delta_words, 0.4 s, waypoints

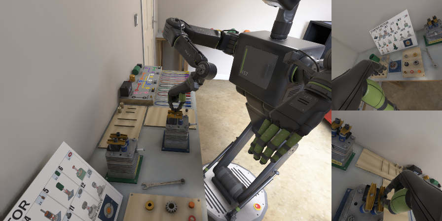R 55 475 716, -2 100 0, -94 -2 35, 1, tips 13 36 124, 16 59 126, 6 45 62, -10 42 56, -22 42 51. L 259 313 328, 0 100 0, 90 0 43, 96, tips 15 12 123, 21 -106 124, 4 -106 125, -13 -107 122, -28 -104 102. Base. Camera 652, 1 56 83, 100 -2 0

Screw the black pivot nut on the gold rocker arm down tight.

R right 1 up 1 cw 2 close 1t506515495i502485495m500500500r500500500l501499500 L away 1 B500500500
